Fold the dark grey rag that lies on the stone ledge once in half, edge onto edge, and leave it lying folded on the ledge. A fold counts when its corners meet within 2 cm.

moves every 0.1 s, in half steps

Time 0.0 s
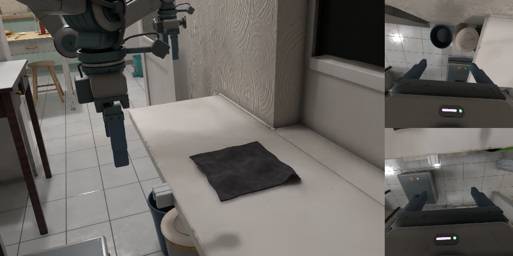C523 R468562379500600500533500406110e422463315 L477563570500600500533500406110e397540542

R497496501500500500490 L497498501
R502498505498498499500
R508502518498494499500
R511506531498490499500
R513508539499488497500
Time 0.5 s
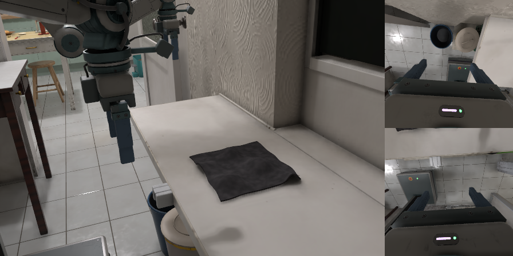C523 R470563382500600499537500407100e413479317 L477562570500600500533500406110e397540542

R516508541499486497500
R522510548498484499490
R532516567498480499500
R540520586496474498490
R546524600497470496500
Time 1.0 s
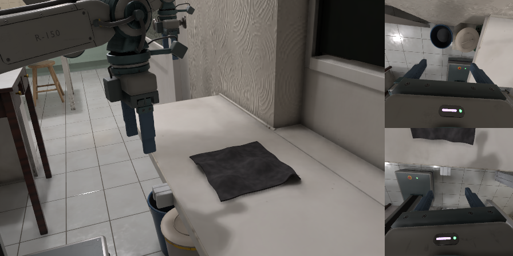C523 R477567394501600499550498413080e405516336 L477563570500600500533500406110e397540542

R547524605496466498490
R548526608496466498500
R548526608495466497490
R549526606496466495500
R547524603497466496493
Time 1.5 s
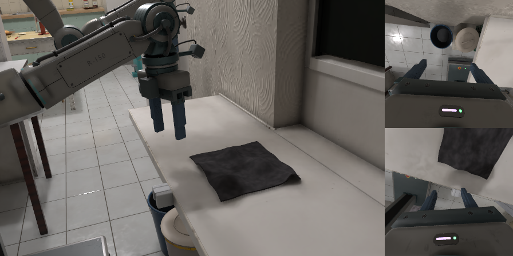C523 R488573416504600497569495428053e408544376 L477563570500600500533500406110e397540541

R543522592497470496500
R535518578497474496497
R526512557497482496500
R516508538498488499500
R507502520
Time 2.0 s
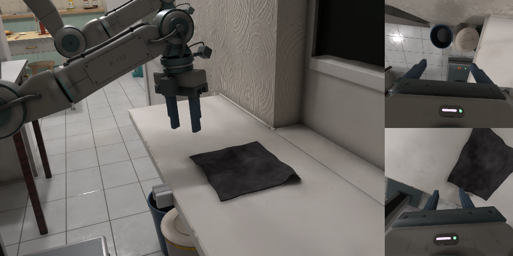C523 R494577430505600496580493440050e411549399 L477563570500600500533500406110e397540541

R502500508500496500500
hold
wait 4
R498496499
R496496498
hold
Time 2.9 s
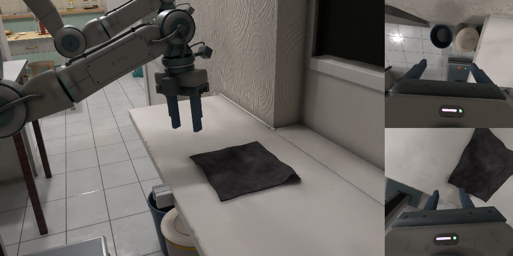C523 R495577431505600496580493441050e411549401 L477563570500600500533500406110e397540541

hold
R498496499
hold
hold
R503534499500502500500
R506568497
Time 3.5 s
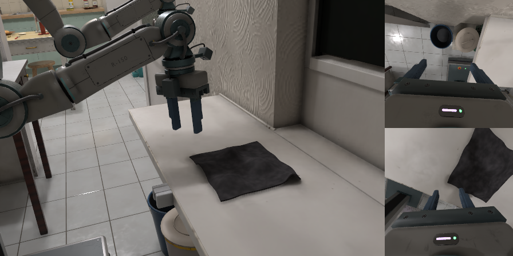C523 R495579430505600496580493440050e411549401 L477563570500600500533500406110e397540541

R506586497
R506580497501502498500
R501564498
R498548499
R497532501
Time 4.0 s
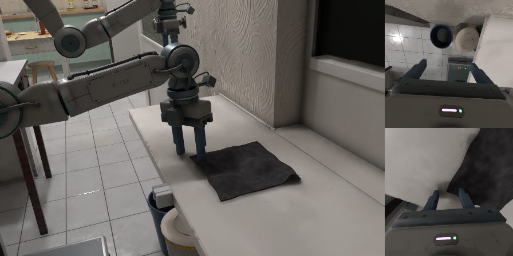C523 R496594430506600496579493439050e408550401 L477563570500600500533500406110e397540541

R497518501
R497510501
hold
hold
hold
hold
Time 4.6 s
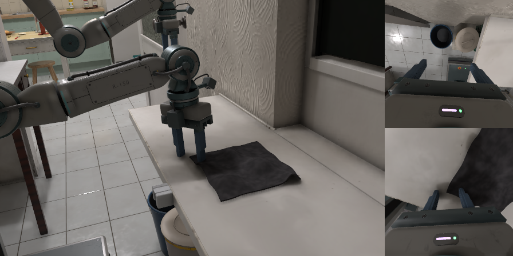C523 R496595430505600496579493439050e409549401 L477563570500600500533500406110e397540541

R502506496498500499490
R506500494498500499480
R509500491
R513498489499500497470
R514498487
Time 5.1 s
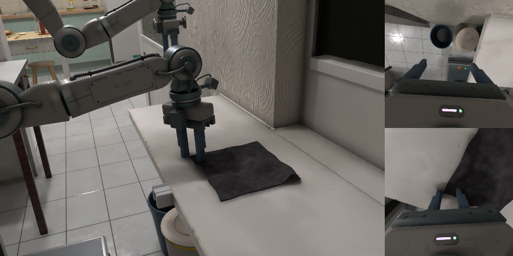C523 R498594429506600496579493440025e410549401 L477563570500600500533500406110e397540541

R513498489500500500474
R510498490
R509498491500500500495
R509498491500500500495
R508500493
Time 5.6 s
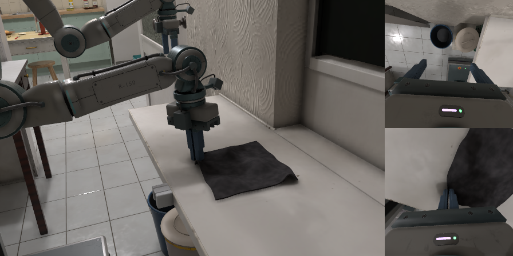C523 R500594427506600496579493440003e412549399 L477563570500600500533500406110e397540541

hold
hold
hold
R500478496500512500500
R501458489502524501500
R505440482502536501500
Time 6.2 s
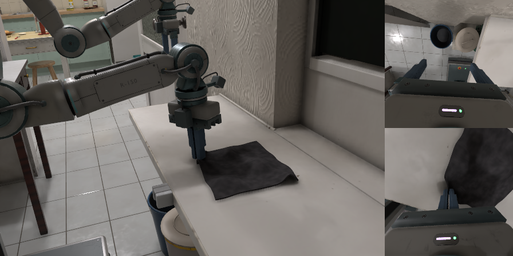C523 R501592426505600496576493435003e413548398 L477563570500600500533500406110e397540541

R506432476502542501500
R506432472502544501500
R510434465503544499500
R513442459503544499500
R514450453504546502500
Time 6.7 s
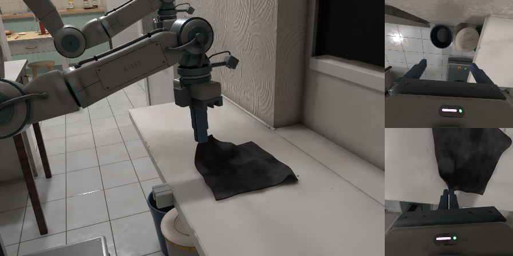C523 R503579420504600496553495415003e419545389 L477563570500600500533500406110e397540541

R514462449504546502500
R516472445504546502500
R517482443502544501500
R520492443502544501500
R520502443502544501500
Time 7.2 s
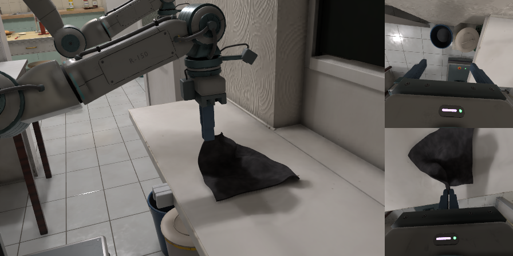C523 R506574408502600497522497403003e424540376 L477563570500600500533500406110e397540541

R521512445503544499500
R517518452503542499500
R515522460503536499500
R509518471502526501500
R506512481500518500500
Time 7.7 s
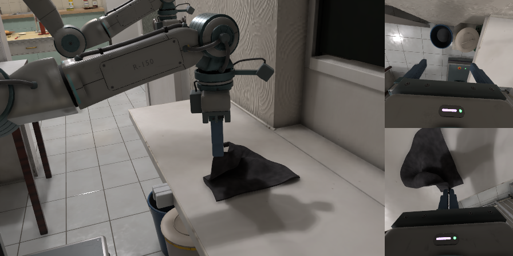C523 R510577399501600499495499400003e426535368 L477563570500600500533500406110e397540541

R500506491500510500500
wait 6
R499496502
hold
hold
hold
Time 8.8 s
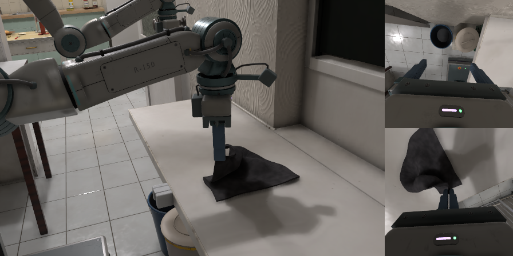C523 R511579397500600499490499400003e426535368 L477563570500600500533500406110e397540541

R477518480500512500500
R457540463502524501500
R451558455502532501500
R462562466503532499500
R479554480503522499500
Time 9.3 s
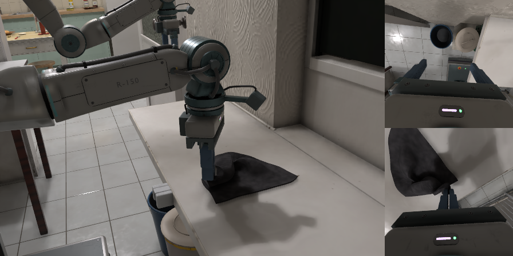C523 R505587392500600500476500403003e419534362 L477562570500600500533500406110e397540541

R489542492500512500511
R496524495
R495510493500502500525
R494502485
R492498482500500500537
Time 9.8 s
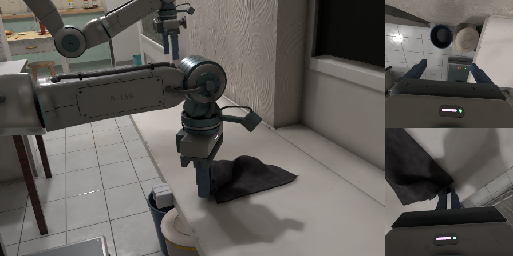C523 R503593389500600500470500404019e417534361 L477563570500600500533500406110e397540541

R492498482
R492498485
R494498490
hold
hold
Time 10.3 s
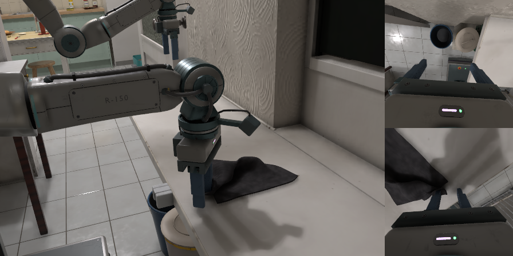C523 R502593386500600500471500404040e416533358 L477563570500600500533500406110e397540541

R498496499
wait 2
R497478501498498499500
R499460502498492499503
R499454506498480499500
R499460511498468499500
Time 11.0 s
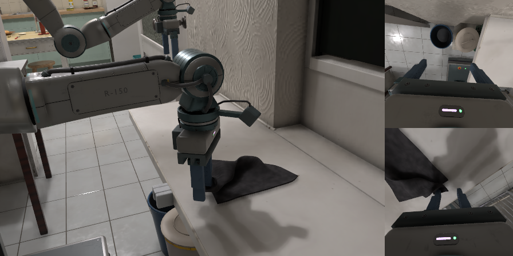C523 R502588386500600499475499403040e417531357 L477563570500600500533500406110e397540541

R500466521498460499500
R504470527496456498500
R505474537496454500500
R506476547496454500503
R508478557496454500500
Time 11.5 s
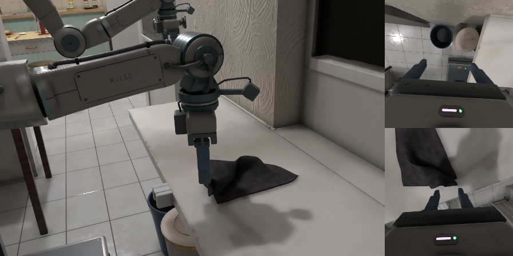C523 R503583392501600497506497400046e418534361 L477563570500600500533500406110e397540541

R509480564496454500500
R511484572496454498500
R512484579498454499503
R514488587498454499500
R516488593496456500500
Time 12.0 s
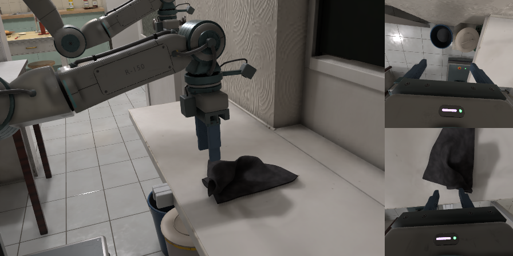C523 R506580407503600496538495408049e422541377 L477563570500600500533500406110e397540541

R516492593496458500500
R513492585496464500500
R509494567498472499500
R506496547498482499500
R502498526
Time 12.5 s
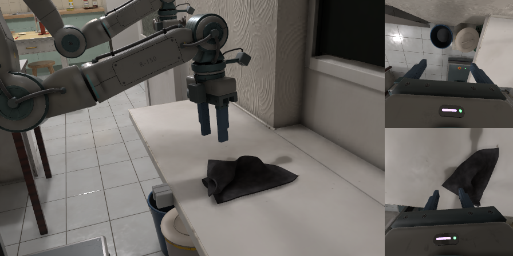C523 R510579423504600494560493420049e424545396 L477563570500600500533500406110e397540541

R501498510500496500500
hold
hold
hold
hold
R486524501
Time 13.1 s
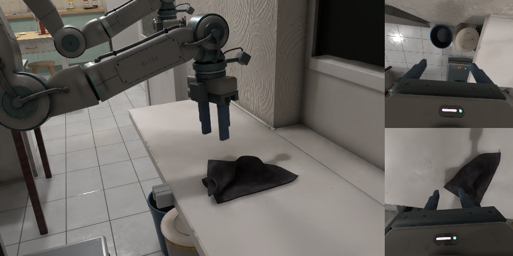C523 R510579424504600494561493421049e425545397 L477563570500600500533500406110e397540541

R474552502500498500500
R472568501500496500500
R479564500
R491550500
R495540502
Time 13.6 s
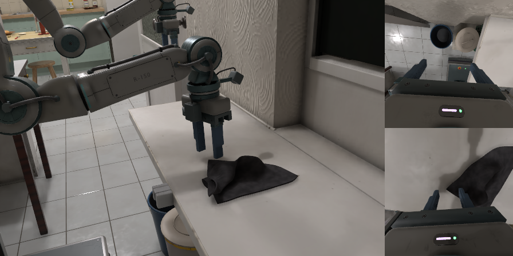C523 R506591425504600494562493422049e419547398 L477563570500600500533500406110e397540541

R497528501
R497518501
hold
hold
hold
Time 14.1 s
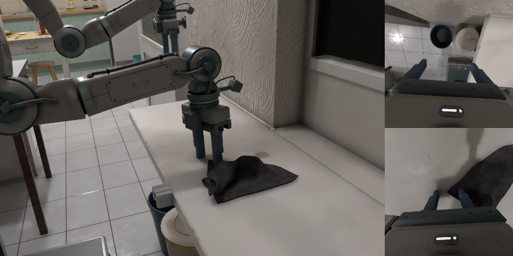C523 R506594425504600495562493422049e418547399 L477562570500600500533500406110e397540541

hold
hold
R502502496500500500491
R505500491500500500481
R508500489
R509498487498500499471
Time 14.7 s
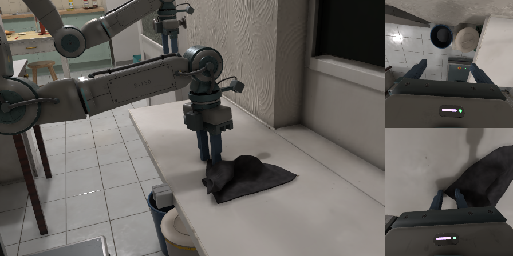C523 R507594424504600494562493422021e419547398 L477563570500600500533500406110e397540541

R507498488
R507498488500500500490
R508498486
R507500488500500500495
R507500488500500500495
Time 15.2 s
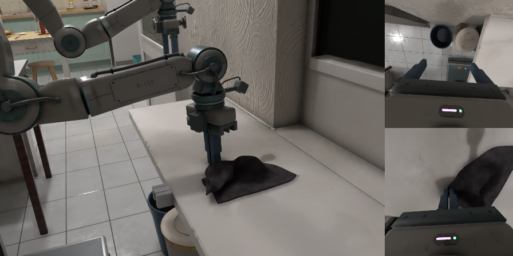C523 R509594421504600494562493422003e421546396 L477563570500600500533500406110e397540541

R505500491
hold
hold
R499500497
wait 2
R504480497500494500500
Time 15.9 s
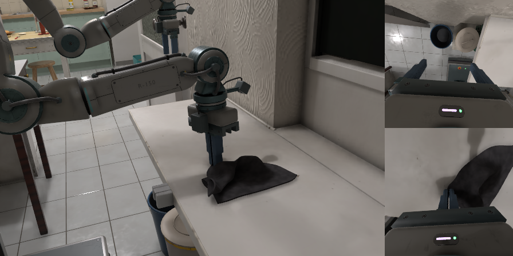C523 R510594420504600494562493422003e422546395 L477563570500600500533500406110e397540541

R506460497502488501500
R517438493502482501500
R530426491501476503500
R549420486503470504500
R568424480503464504500
